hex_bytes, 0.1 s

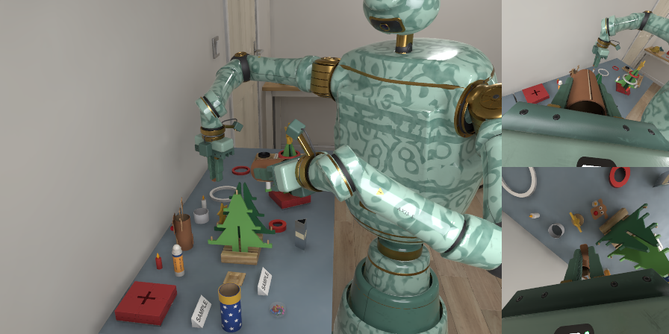R -122 538 1172, 0 100 2, 77 1 -63, 13. L 26 366 818, -54 30 79, 82 -1 57, 45. Base. Camera 1484, -2 40 92, 100 4 0

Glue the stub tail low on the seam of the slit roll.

800800800800800800E968008008008008008009D38017FF806
